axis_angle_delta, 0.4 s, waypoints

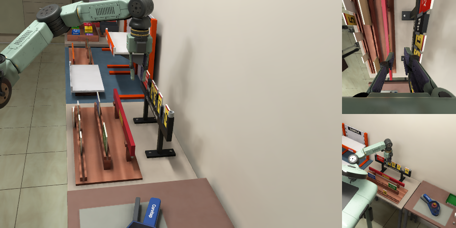R 726 -17 1063, 1 0 -100, 99 -15 1, 24. Base. Camera 317 -1165 1530, 39 80 -45, 91 -39 9

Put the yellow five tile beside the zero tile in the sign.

position: -13.8 8.1 -5.3; rotation: 0.04 0.52 -0.86 1.2
base: 0.0 0.0 0.0
